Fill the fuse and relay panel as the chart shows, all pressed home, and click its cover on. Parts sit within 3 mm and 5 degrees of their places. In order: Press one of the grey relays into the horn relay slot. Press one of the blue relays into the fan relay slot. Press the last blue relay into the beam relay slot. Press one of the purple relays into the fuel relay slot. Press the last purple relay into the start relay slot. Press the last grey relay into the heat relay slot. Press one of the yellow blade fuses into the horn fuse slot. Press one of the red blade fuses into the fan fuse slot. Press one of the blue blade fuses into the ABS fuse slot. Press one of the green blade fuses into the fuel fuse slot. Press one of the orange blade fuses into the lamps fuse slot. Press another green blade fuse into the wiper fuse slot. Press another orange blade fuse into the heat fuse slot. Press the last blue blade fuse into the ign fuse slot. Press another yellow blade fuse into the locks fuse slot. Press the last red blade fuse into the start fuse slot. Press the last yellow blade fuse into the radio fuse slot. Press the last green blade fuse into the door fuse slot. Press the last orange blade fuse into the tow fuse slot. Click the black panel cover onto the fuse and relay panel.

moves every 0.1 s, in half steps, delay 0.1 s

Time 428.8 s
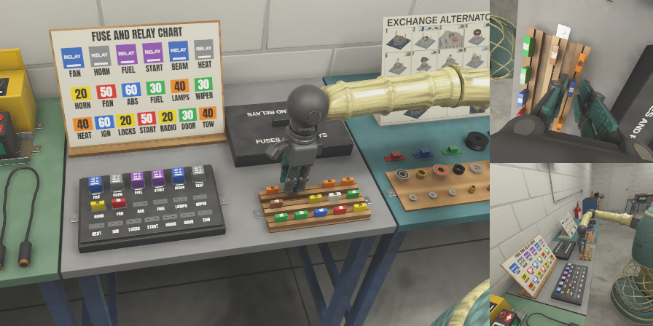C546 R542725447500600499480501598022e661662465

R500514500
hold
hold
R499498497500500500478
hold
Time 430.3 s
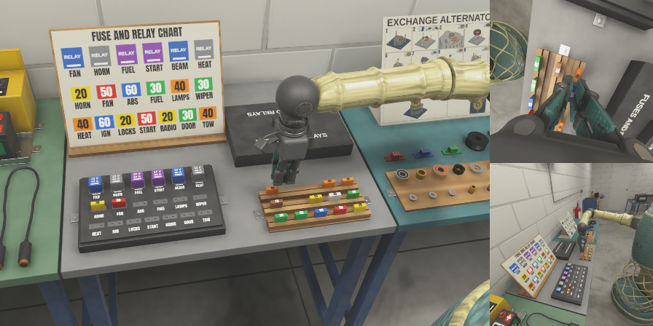C546 R533715443500600499480501598008e653659466

R380492449e371486501
R378500455e369496494
R375500464e369500487
R370500471
R371502482
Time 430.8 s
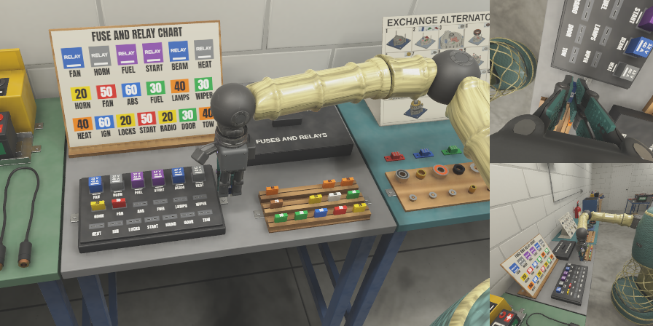C546 R501713431501600499480501598008e619656465

R370502492
R368502502e382504462
R372504510e389508458
R386508512e402510458
R406512510e418512462
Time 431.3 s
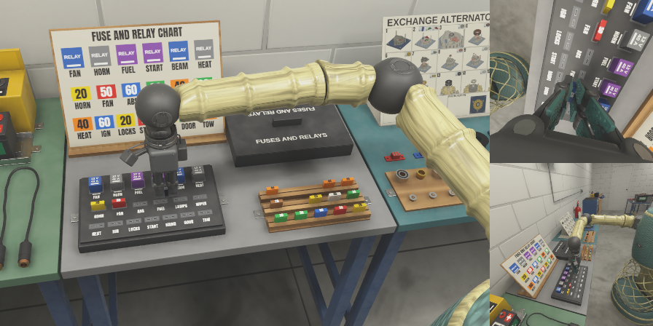C546 R466714430501600499480501598008e586656455

R434522507
R462530506
R485520506
hold
R501500503
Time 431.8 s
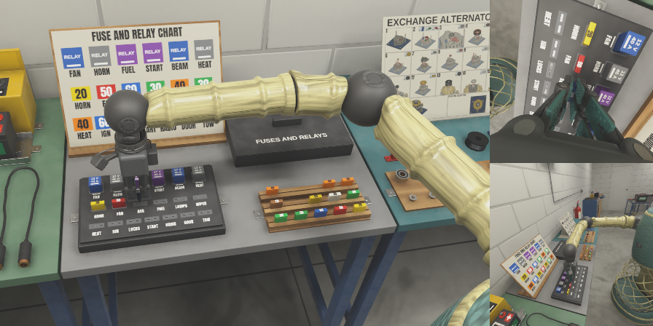C546 R453719431500600500480500598008e572660448

hold
hold
hold
R501502498
R501508498
R501512498
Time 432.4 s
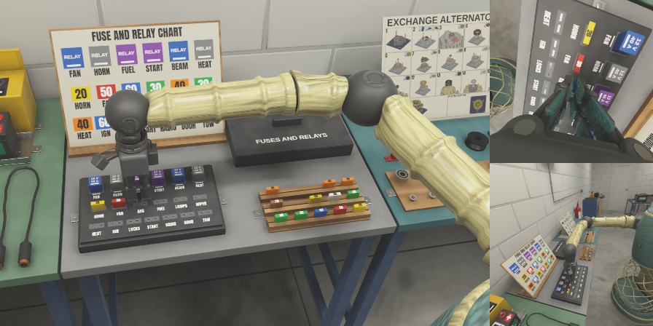C546 R454719431500600500480500598008e572660449

R500512500
R500512500
R500512500
R500510500
hold
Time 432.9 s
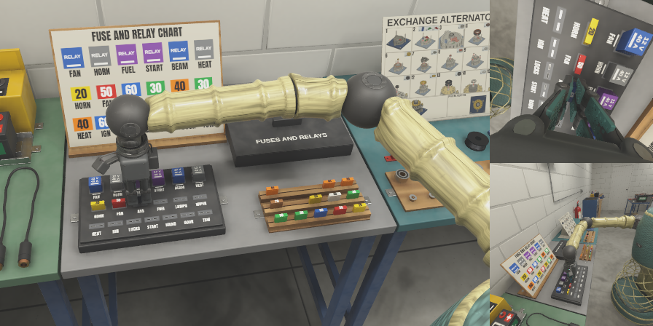C546 R454722431500600500480500598008e572661449

hold
R500520500
R500532500
R500536500
R500538500
R500540500
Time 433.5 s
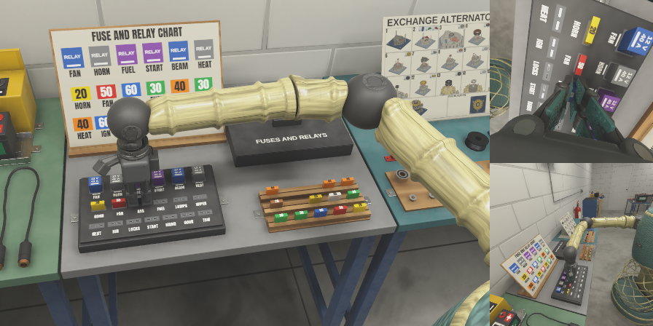C546 R454724431499600500480500598008e572662449

hold
R500522500
R500510500
R500502500
R500498500
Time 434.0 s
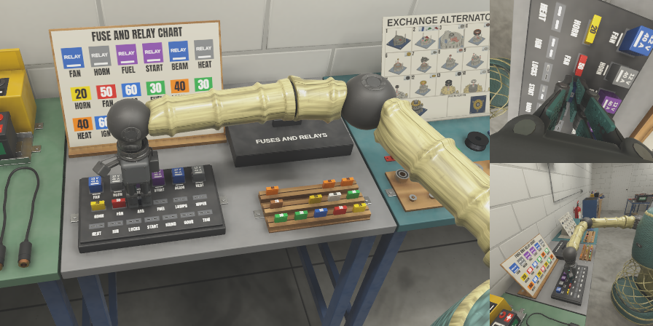C546 R454725431500600500480500598008e572662449

hold
R500496500
hold
hold
R500496500501500498514
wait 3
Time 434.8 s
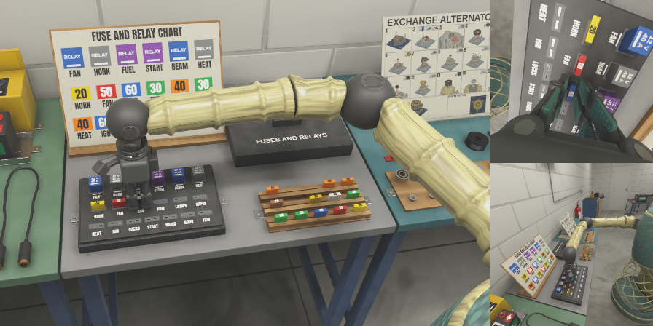C546 R454724431500600500480500598022e572662448

R500490500
R500470500
R516456497
R540458494
R570470494500500500518e565490533
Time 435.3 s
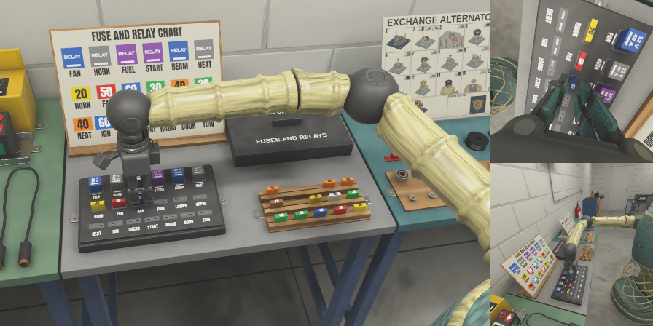C546 R456718430501600500480500598022e573659449

R596482492
R613490492
R618494487
R618496487
R620500490e608502530
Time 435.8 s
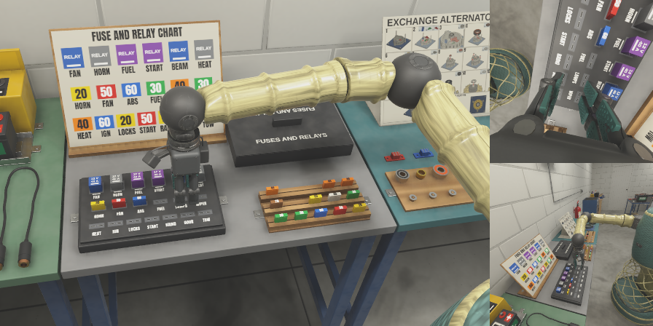C546 R483714428500600500480500598040e596656459

R621500490e607508526
R620502490
R618504489
R616506488
R605510489
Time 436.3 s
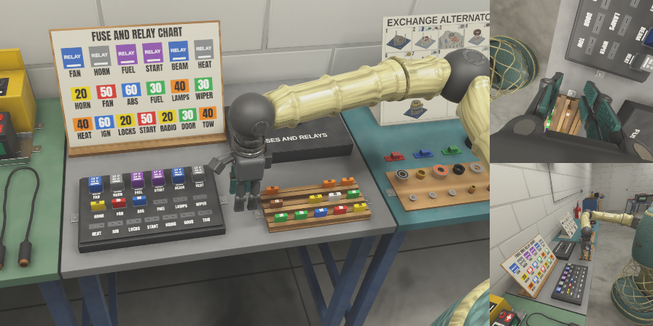C546 R515714426500600500479500598040e625656466

R592514491e586512502
R568520493e565520501
R542526495
R522524497
hold
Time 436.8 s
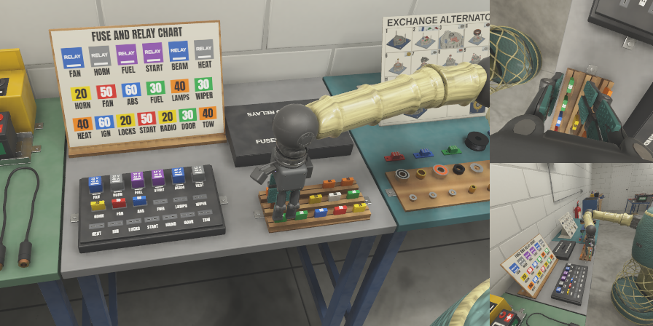C546 R534719424500600500479500598040e646659467

hold
hold
R500514500500500500482
R501530498
R501536498
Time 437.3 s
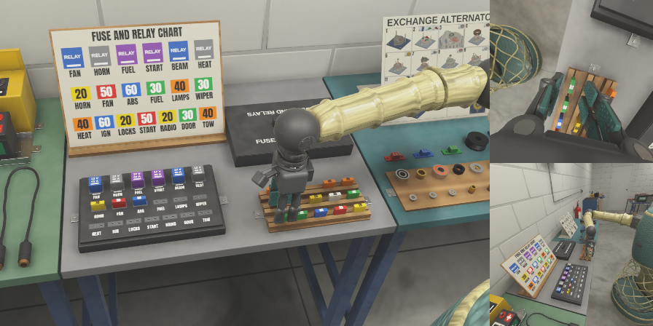C546 R535721424501600500480500598040e647660467

R500532500
R500522500
R500512500
R501504498
hold
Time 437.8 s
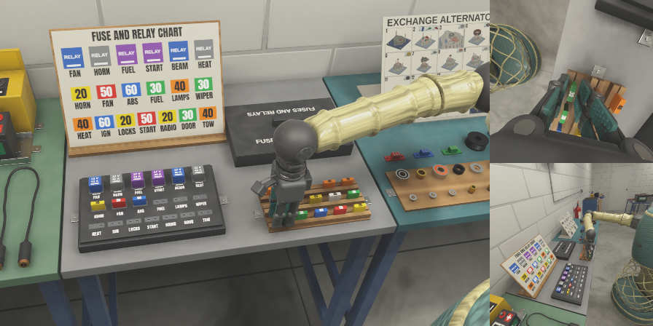C546 R535728424501600500480501598022e646663467

R500500500500500500478
R500500500
hold
hold
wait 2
R498476499
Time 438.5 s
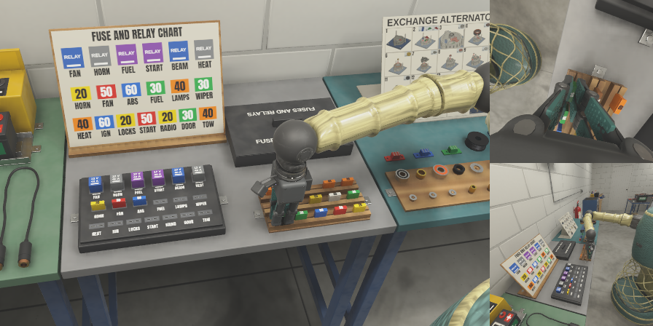C546 R535728424500600500480501598008e646663467

R492452499e498480499
R470442502e477476501
R445448507e447480501
R413460513
R392476514
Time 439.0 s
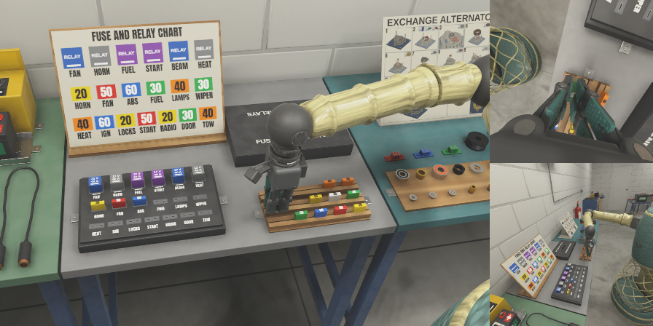C546 R529717425500600499480501598008e641658467

R383486515
R379494516e394496488
R379498516e394504483
R379500516e395504479
R380502517e394506475
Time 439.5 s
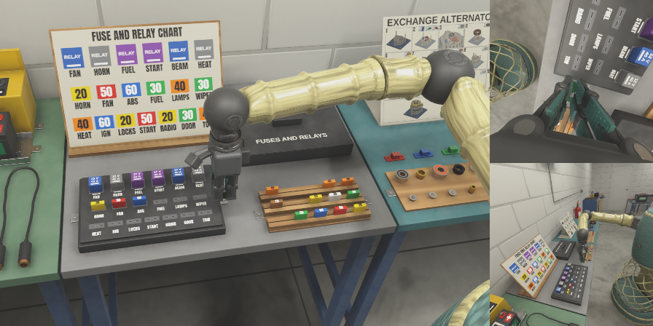C546 R498714429501600499480501598008e612656464

R383508515
R398514514
R416516512
R442520508
R465524505
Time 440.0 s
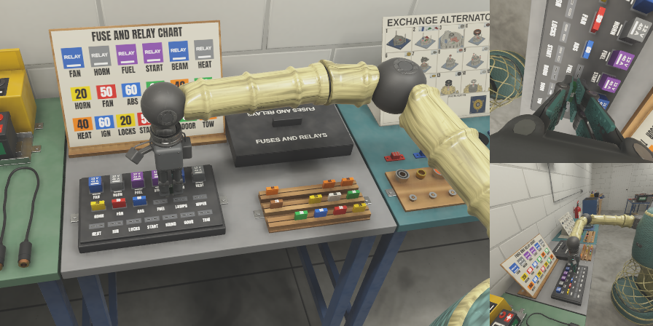C546 R470716432501600499480501598008e587657456

R486518504
hold
hold
hold
R501504498
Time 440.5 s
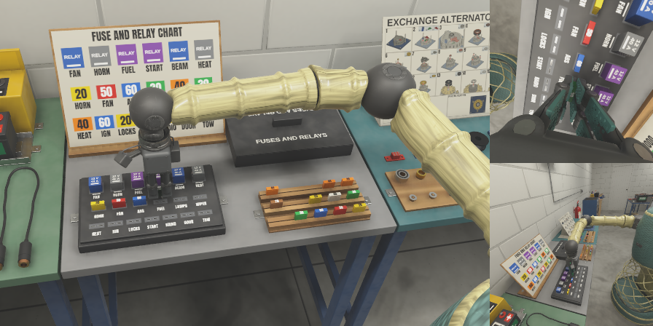C546 R465719433500600500480500598008e583659454

R501508498
R501512498
R500514500
R500514500
R500512500
